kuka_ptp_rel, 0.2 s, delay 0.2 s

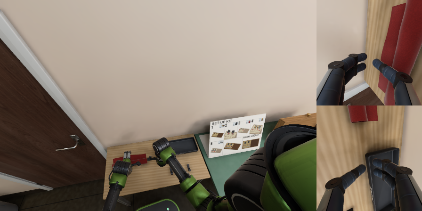R joints -18 -9 100 7 -106 27, 411 -127 927, 40 -6 -92, 91 -13 40, 14, tips 0 -16 145, 12 15 146, -12 15 146. L joints -25 -12 96 -4 -70 17, 484 78 928, 80 -12 -59, -58 9 -81, 12, tips 0 16 146, 12 -13 147, -12 -13 146. Torso joints 824. Base. Camera 106 -22 1828, 63 -19 -75, -29 -96 0

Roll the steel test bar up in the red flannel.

R: GRIP(13.5)
L: PTP_REL {A1 -0.17, A2 -0.04, A3 0.13, A4 -0.04, A5 -0.08, A6 0.17}
L: GRIP(10.6)
